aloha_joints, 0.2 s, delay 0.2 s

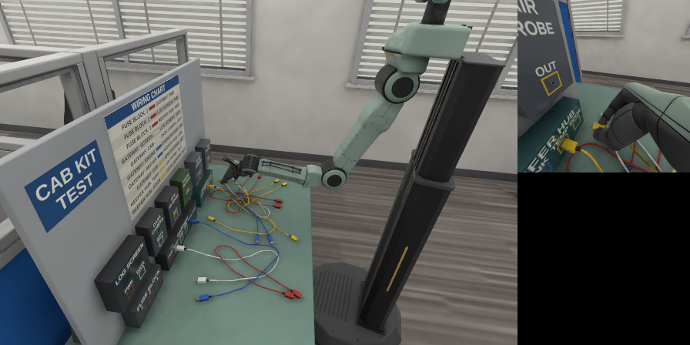R joints -19 16 84 -42 -73 109, 717 78 56, 55 15 -82, 26 -97 0, 1, tips 23 41 148, 22 69 150, 8 54 76, -14 52 68. Torso joints 696. Base. Camera 145 1074 816, 31 -79 -53, -92 -39 4
[-0.332, 0.276, 1.472, -0.724, -1.275, 1.899, 0.01, 0.023, 0.041, 0.148, 0.022, 0.069, 0.150, 0.008, 0.054, 0.076, -0.014, 0.052, 0.068, 0.696, 0.000, 0.000, 0.000]

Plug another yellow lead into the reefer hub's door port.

[-0.330, 0.310, 1.409, -0.728, -1.250, 1.917, 0.00, 0.026, 0.072, 0.135, 0.028, 0.037, 0.135, 0.008, 0.054, 0.075, -0.014, 0.052, 0.068, 0.696, 0.000, 0.000, 0.000]
